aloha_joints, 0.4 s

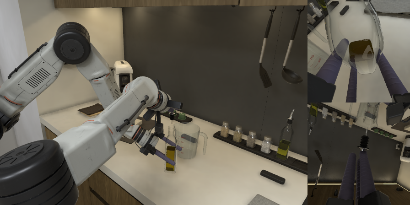R joints 105 2 88 76 68 39 -40, 683 333 320, 46 75 -47, -63 -9 -77, 12. L joints 135 -1 -21 118 157 -60 44, 692 339 96, 84 -17 -51, -20 -98 0, 67. Torso joints 779. Camera 614 -505 657, -1 93 -35, 100 1 0
[2.359, -0.020, -0.370, 2.063, 2.733, -1.054, 0.774, 0.57, 1.826, 0.026, 1.528, 1.327, 1.188, 0.676, -0.704, 0.10, 0.779]

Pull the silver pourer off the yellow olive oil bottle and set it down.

[2.361, -0.019, -0.371, 2.066, 2.732, -1.056, 0.775, 0.49, 1.843, 0.027, 1.538, 1.317, 1.219, 0.691, -0.739, 0.00, 0.779]
